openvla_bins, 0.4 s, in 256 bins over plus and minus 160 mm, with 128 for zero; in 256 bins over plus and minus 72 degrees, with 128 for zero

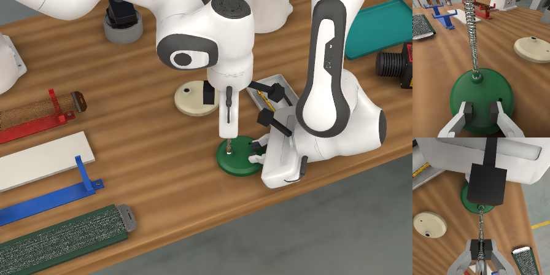R 47 -48 1416, 2 65 76, -5 76 -65, 7. L 109 30 1500, -86 18 48, 21 -74 64, 22. Camera 1188, -2 -65 -76

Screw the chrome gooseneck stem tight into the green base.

128 128 128 129 181 191 1 128 128 128 128 128 128 69
